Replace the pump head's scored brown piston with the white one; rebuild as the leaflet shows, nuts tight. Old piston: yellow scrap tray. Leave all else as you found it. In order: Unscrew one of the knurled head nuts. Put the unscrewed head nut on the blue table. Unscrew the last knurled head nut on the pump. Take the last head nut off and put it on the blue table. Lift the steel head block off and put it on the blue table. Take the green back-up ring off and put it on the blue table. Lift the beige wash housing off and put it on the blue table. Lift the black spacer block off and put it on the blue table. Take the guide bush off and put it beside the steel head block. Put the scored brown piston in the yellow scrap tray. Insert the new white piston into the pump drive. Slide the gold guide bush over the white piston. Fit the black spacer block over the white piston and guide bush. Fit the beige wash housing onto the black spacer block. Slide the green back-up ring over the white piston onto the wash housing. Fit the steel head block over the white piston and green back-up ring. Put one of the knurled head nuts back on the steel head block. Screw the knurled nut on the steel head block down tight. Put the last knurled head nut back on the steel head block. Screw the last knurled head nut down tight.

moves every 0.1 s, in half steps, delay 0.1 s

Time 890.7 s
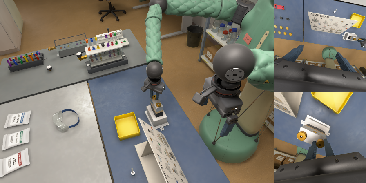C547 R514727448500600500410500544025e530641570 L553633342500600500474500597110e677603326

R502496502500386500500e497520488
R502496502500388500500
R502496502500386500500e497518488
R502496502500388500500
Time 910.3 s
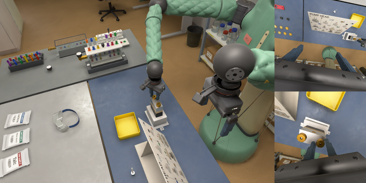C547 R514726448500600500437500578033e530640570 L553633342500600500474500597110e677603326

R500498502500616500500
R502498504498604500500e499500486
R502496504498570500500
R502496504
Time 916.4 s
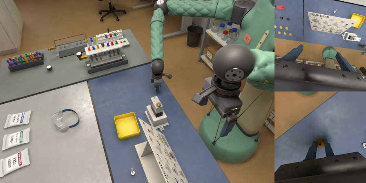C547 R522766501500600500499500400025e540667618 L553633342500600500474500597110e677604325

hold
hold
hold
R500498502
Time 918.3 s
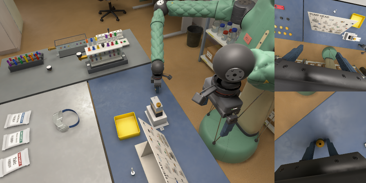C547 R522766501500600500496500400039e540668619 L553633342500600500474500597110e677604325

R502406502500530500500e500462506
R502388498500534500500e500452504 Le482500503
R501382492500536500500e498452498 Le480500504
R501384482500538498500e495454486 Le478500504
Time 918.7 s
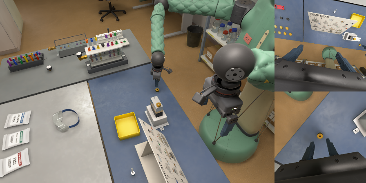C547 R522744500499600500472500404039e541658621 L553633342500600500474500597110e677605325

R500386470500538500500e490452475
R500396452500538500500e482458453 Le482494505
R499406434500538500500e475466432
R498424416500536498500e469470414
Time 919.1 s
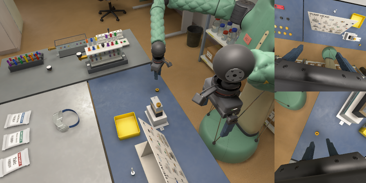C547 R522723490500600500447500415039e538648615 L553633342500600500474500597110e677604325

R496444402500536500500e466480394
R496466394500538500500e467490384
R496482390500538500500e471496382
R497494388498538500500e474504378
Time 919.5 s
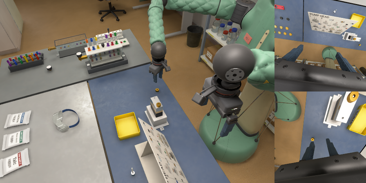C547 R521715472500600501429500430039e534644600 L553633342500600500474500597110e677604325

R497496386498536502500e480502377
R498498390498536502500e485508379
R498502390500536500500e489514379
R496516402498534500500e493520388
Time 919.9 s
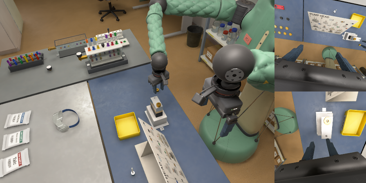C547 R520715448500600500413500451039e530643576 L553633342500600500474500597110e677604325

R498542422498532500500e497534406
R498552452498528502500e499536432
R498548480500522502500
R500534500498538500500
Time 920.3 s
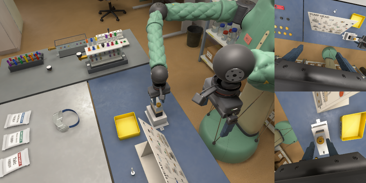C547 R519725433500600501404500472039e529648558 L553633342500600500474500597110e677604325

R502516506498572500500
R502500504498594500500e501502484
R502496502500602500500
R502496500500606500500
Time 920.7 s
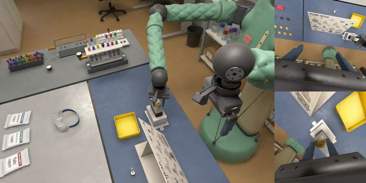C547 R519727433500600500402500521039e529649558 L553633343500600500474500597110e677604325

R502498502500606500500e501502484
R502498504500606500500
R500496504500606500500
R500496504500604500500e501500486
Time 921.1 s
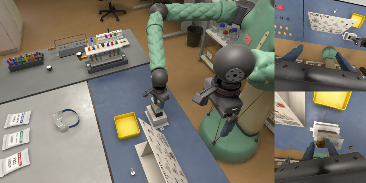C547 R519727433500600500443500582039e529647558 L553633342500600500474500597110e677605325

R502496502500606500500
R502496502500606500500
R502498502498604500500e499504488
R500496504498606502500
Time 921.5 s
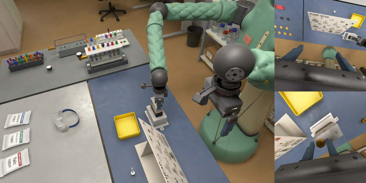C547 R519727433500600500523500597039e529645557 L553633342500600500474500597110e677604325

R502496504500604502500e501498484
R502498504500606500500e502498480
R502496502500604500500
R500496502500578500500
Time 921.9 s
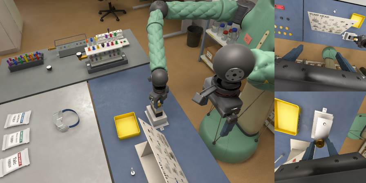C547 R519727433500600500578500563039e530643557 L553633342500600500474500597110e677604325

R502496502498538500500
hold
hold
R502496502500500500461
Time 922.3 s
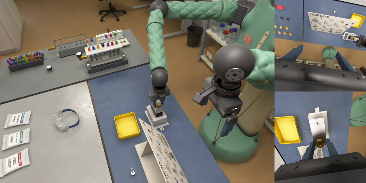C547 R519727433500600500591500541039e530642557 L553633342500600500474500597110e677604325

hold
hold
hold
hold
R502496504500472500500e499510486
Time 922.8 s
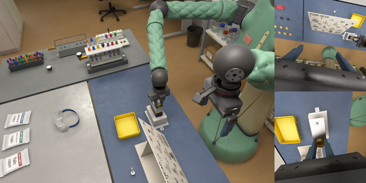C547 R519727433500600500591500541025e530642557 L553633342500600500474500597110e677604325

R502496504500430500500
R502496504500398500500e497522490
R502496504500386500500
R502496504500384500500e499518486
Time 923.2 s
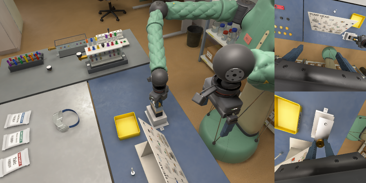C547 R519727433500600500560500580025e530643557 L553633342500600500474500597110e677604325

R500496504500386500500
R500496504500388500500
R500496504500390500500e499518484
R500496504500390500500
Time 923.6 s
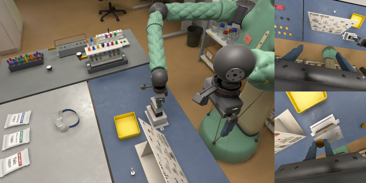C547 R519727433500600500485500599025e529646558 L553633342500600500474500597110e677604325

R500496502500386500500
R500496502500388500500e499520488
R500496502500384500500
R500496502500386500500e499516488
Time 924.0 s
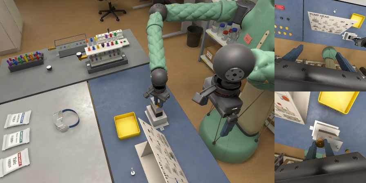C547 R519727433500600500419500558025e529648559 L553633342500600500474500597110e677604325

R500496502500386500500
R500496502500388500500e501510484
R500496502500388500500
R500496502500386500500e501512484
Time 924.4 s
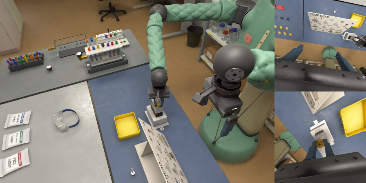C547 R519727433500600500402500482025e529649559 L553633342500600500474500597110e677603325

R500496502500386500500
R502496502500386500500e499516488
R502496502500386500500
R502496502500386500500e501512486
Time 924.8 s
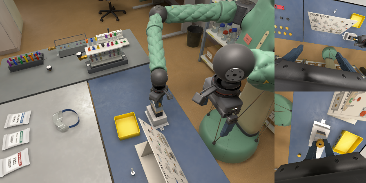C547 R519727433500600500444500417025e529651559 L553633342500600500474500597110e677604325

R502496502500384500500 Le482506503
R502496502500388500500
R502496502500388500500
R502496502500386500500e501518486
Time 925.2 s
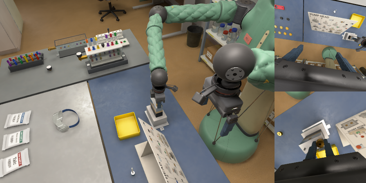C547 R519727433500600500530500405025e529652559 L553633342500600500474500597110e677604325

R502496502500386500500 Le482502503
R502496502500386500500
R502496502500386500500
R502496504500414500500
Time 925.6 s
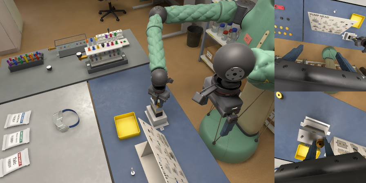C547 R519727433500600500585500447025e529652559 L553633342500600500474500597110e677604325

R502496504500458500500
hold
hold
R502496504500500500500
R502496504500500500510
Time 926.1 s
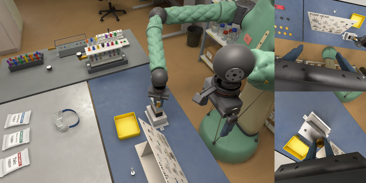C547 R519727433500600500596500473025e529654559 L553633342500600500474500597110e677604325

R502496504500500500508
hold
R500498502500528500500e501504484
R500498502500570500500
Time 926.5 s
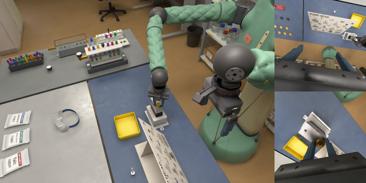C547 R519727433500600500594500467033e529653559 L553633342500600500474500597110e677604325

R502498502500602500500e501502482
R502498502500610500500
R502496502500612500500e501500484
R502496502498616500500
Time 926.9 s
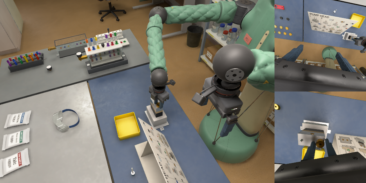C547 R519727433500600500555500417033e529653559 L553633342500600500474500597110e677604325

R502496502500614502500
R502498504500612500500e501504486
R502496502500612500500
R500496502500614500500
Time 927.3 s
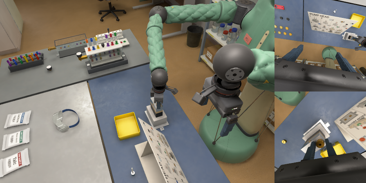C547 R519727433500600500468500405033e529651559 L553633342500600500474500597110e677604325

R502498502500612500500e501502484
R502498504500612500500
R502496504500614500500
R502496504500610500500e501500486
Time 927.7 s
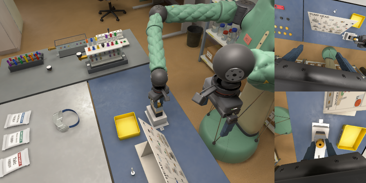C547 R519727433500600500410500455033e529650559 L553633342500600500474500597110e677604325

R500496502500614500500
R500496502500612502500
R502498502500612500500e501502484
R502498504500614500500
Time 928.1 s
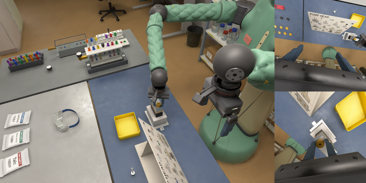C547 R519727433500600500403500525033e529649558 L553633342500600500474500597110e677604325

R502496502500612500500
R502496502500614500500e501500484
R502496502498612500500
R500496504498614502500
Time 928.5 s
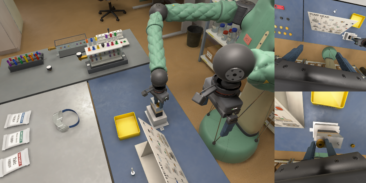C547 R519727433500600500450500586033e529647558 L553633342500600500474500597110e677604325

R502498504500612500500e501498484
R502496502500612500500
R502496502500612500500
R502498504500612500500e501500486
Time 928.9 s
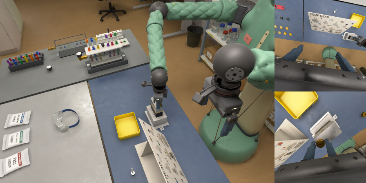C547 R519727433500600500526500596033e529644557 L553633342500600500474500597110e677604325

R500496504500614500500
R500496502500612500500
R502498504500584500500e501502486
R502496502500542502500
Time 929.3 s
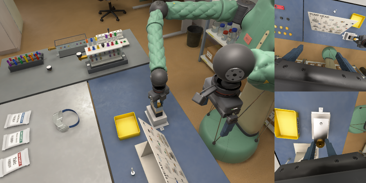C547 R519727433500600500590499545033e530643557 L553633342500600500474500597110e677604325

R502496502
hold
R500496504498500500488
hold
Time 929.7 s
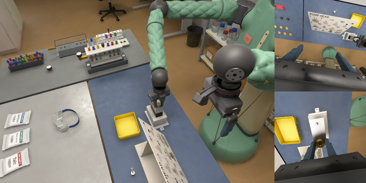C547 R519727433500600501592500540033e530642556 L553633342500600500474500597110e677604325

hold
hold
R502496502500498500500
R502496502500472500500
R502496502500430500500e499518486
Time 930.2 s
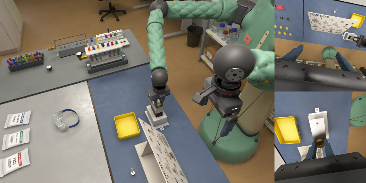C547 R519727433500600500589500546025e530642557 L553633342500600500474500597110e677604325

R502496502500398500500
R502496502500386500500e497526492
R502496504500386500500e497524492
R502496504500388500500
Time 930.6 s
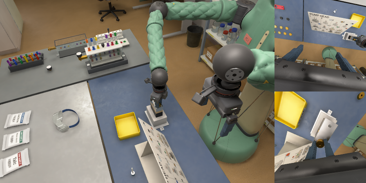C547 R519727433500600500543500590025e530644558 L553633342500600500474500597110e677604325

R502496504500386500500e499520488
R502496504500386500500
R502496504500388500500e499518488
R502496504500386500500
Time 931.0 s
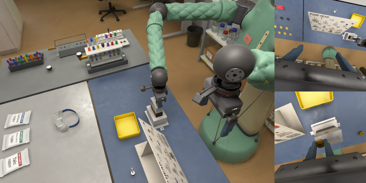C547 R519727433500600500465500594025e529646558 L553633342500600500474500597110e677604325

R502496504500388500500e499518490
R502496504500386500500
R502496504500386500500e499518490
R502496506500386500500
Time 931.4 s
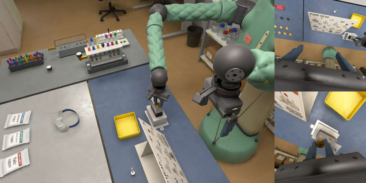C547 R519727433500600500409500541025e529648559 L553633342500600500474500597110e677604325

R500496506500386500500e501510488
R500496506500386500500 Le482504503
R500496504500390500500
R500496504500388500500
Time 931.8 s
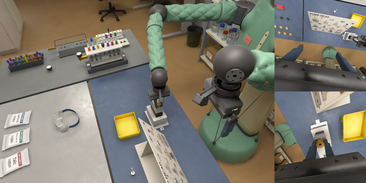C547 R519727433500600500408500462025e529649559 L553633342500600500474500597110e677605325

R500496504500388500500
R500496504500388500500e501518488
R500496504500388500500 Le482502503
R500496504500388500500
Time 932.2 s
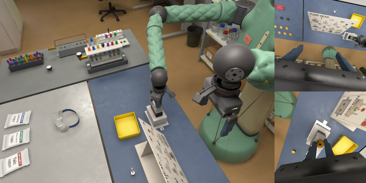C547 R519727433500600500462500408025e529651559 L553634342500600500474500597110e677604325

R500496504500386500500
R500496504500386500500e499522490
R500496502500384500500e501514488 Le482500503
R500496502500388500500
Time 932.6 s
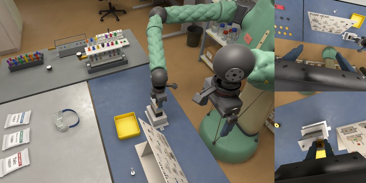C547 R519727433500600500540500409025e529653559 L553633342500600500474500597110e677603325

R500496502500388500500e501512484
R500496502500388500500
R500496502500414500500
R500496502500458500500
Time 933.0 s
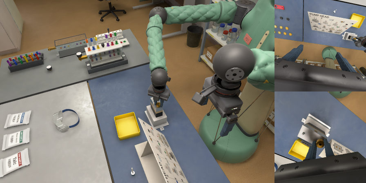C547 R519727433500600500593500464025e529653559 L553633342500600500474500597110e677604325

hold
hold
R500496502500502500510
R500496502500502500508
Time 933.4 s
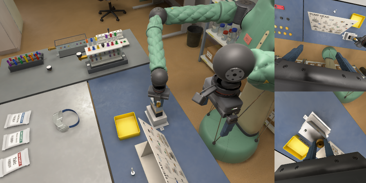C547 R519727433500600500596500474025e529654559 L553633342500600500474500597110e677604325

hold
R502498502500528500500e501500484
R502498502498570500500
R502496502498602500500e501502488
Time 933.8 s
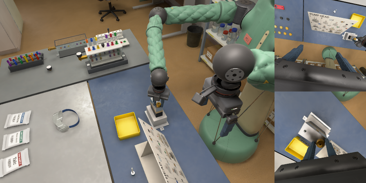C547 R519727433500600500592500461033e529654559 L553633342500600500474500597110e677604325

R504498504500614500500
R502496502500612500500
R502496502500614500500e499504486
R500498504500612500500
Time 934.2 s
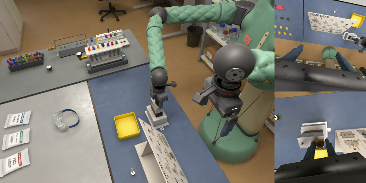C547 R519727433500600500538500407033e529653559 L553633342500600500474500597110e677605326

R502496504500614500500e501496484
R502500504500612500500
R500494500500614500500
R502496502500612500500e501500484
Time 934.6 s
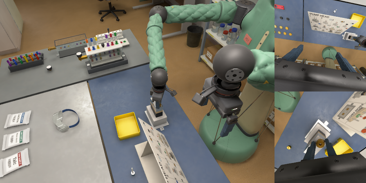C547 R519726433500600500450500413033e529652559 L553633342500600500474500597110e677604325

R502498504500612500500
R502496504500612500500
R502496502500614500500e501502484
R502498502500616500500
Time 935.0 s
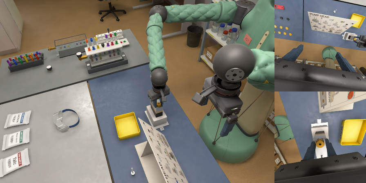C547 R519727433500600500406500465033e529651559 L553633342500600500474500597110e677604325

R502496502500612500500e501498484
R502498504500612500500
R500496502500614500500e501498484
R502498504500614500500
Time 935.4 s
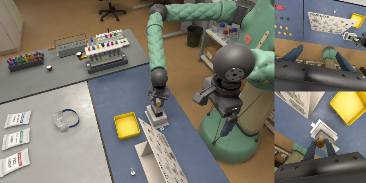C547 R519727433500600500410500543033e529648558 L553633342500600500474500597110e677604325

R502496502500614500500
R502498504500614500500e501500484
R500496502498614500500
R500494502498612500500
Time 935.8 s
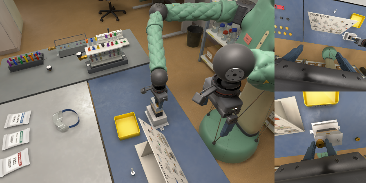C547 R519727433500600500478500597033e529646558 L553633342500600500474500597110e677604325

R502496504500614500500e501500484
R502498504500614500500
R502496502500612500500e501498484
R502498502500612500500
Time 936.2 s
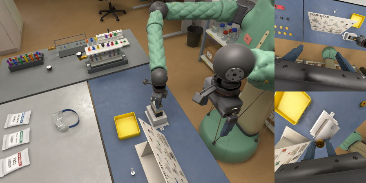C547 R519727433500600500554500584033e529644558 L553633342500600500474500597110e677604325

R502496502500612500500e503492482
R502498504500584500500
R500496504500542500500
hold
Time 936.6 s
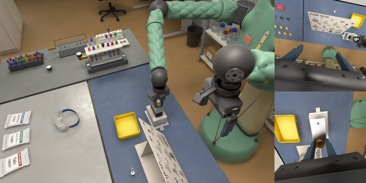C547 R519727433500600500592500540033e530642557 L553633342500600500474500597110e677604325

hold
R502496502500500500488
R502496502
hold
hold
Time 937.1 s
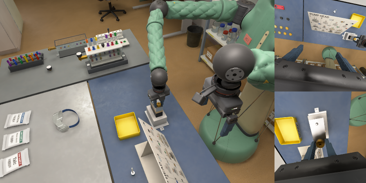C547 R519727433500600500592500539025e530642557 L553633342500600500474500597110e677604325

hold
R502496502500472500500
R500496502500428500500
R500496502498398500500e497522490
